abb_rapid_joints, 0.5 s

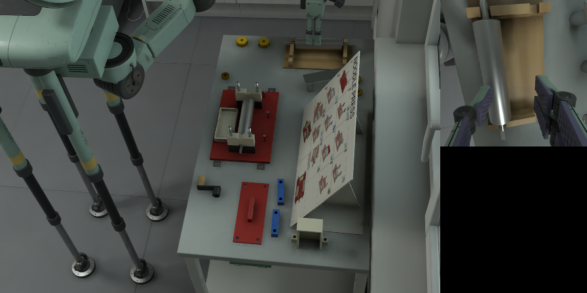R joints -65 97 86 59 77 98 10, 760 339 90, -1 -15 -99, -10 -98 15, 49. Torso joints 619. Base. Camera 840 -1179 1560, -17 57 -80, 98 15 -11
MoveAbsJ [-64.9,97.1,85.8,59.0,77.1,98.4,10.2], vmax, fine, tool0;
g_MoveTo 49.5;
Set_torso [618.9];
Set_base [0.0,0.0,0.0];

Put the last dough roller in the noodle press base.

MoveAbsJ [-60.6,96.7,87.1,48.2,78.2,98.5,11.3], vmax, fine, tool0;
Set_base [-0.2,0.2,0.0];
